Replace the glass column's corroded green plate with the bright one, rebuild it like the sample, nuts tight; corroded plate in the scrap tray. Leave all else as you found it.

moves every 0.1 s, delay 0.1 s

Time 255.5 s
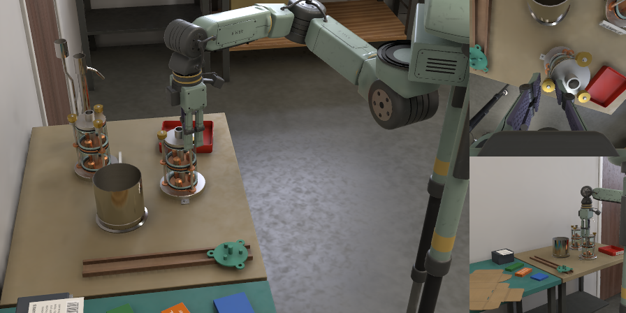C536 R479720572500600499453500588026e547674632

R505500509
R492501501
R481500493
R474500489
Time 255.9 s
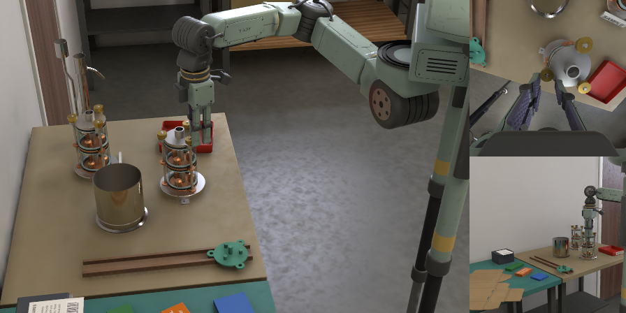C536 R481720574500600499452501588026e548674633

R476500490
R488500493
R503500497
R512500503
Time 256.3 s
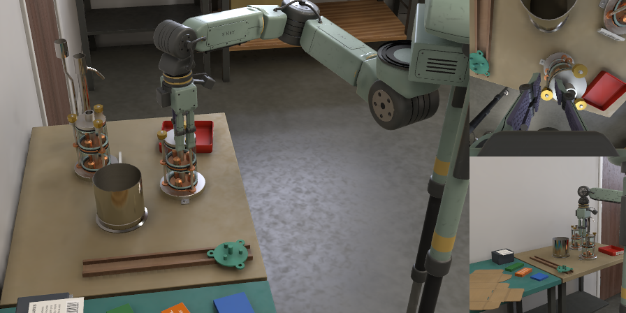C536 R472720569501600499453501588026e540673628

R513500507
R508500506
hold
hold
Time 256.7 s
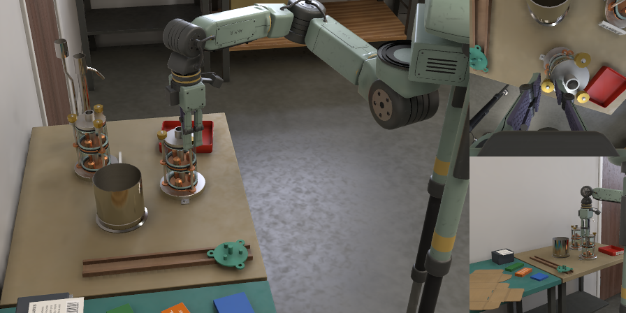C536 R477720571500600499453501588026e544673630

R500500500
R502500501
R508500502
R514500504
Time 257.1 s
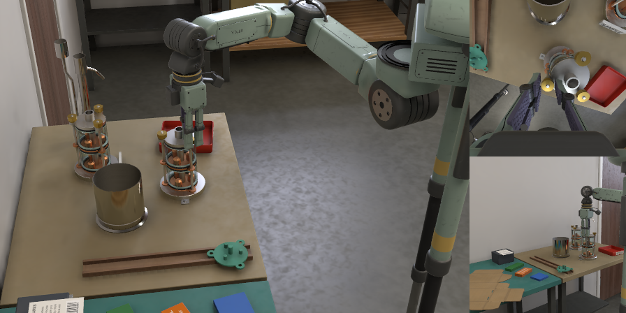C536 R478720572500600499453501588026e544673631

R512500507
R505500509
R493500502
R481500493
